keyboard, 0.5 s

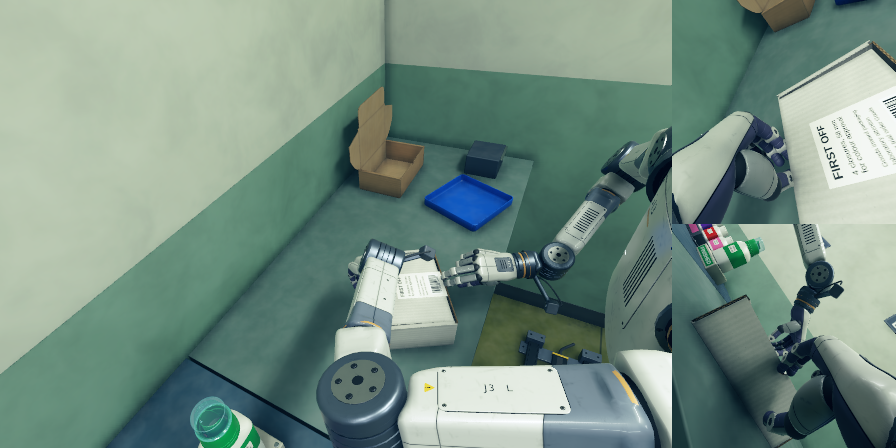R 222 721 610, -73 62 28, -68 -65 -33, 52, tips 15 12 124, 23 76 125, 6 81 126, -10 40 66, -21 39 60. L 29 712 593, 1 100 -3, 23 -3 -97, 10, tips 13 -35 124, 21 -60 125, 4 -60 125, -13 -60 122, -28 -62 109. Base. Camera 1564, -6 64 76, 100 9 0

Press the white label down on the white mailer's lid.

R> a7 f1 z7 index 1 8 0 L> thumb 2 1 0
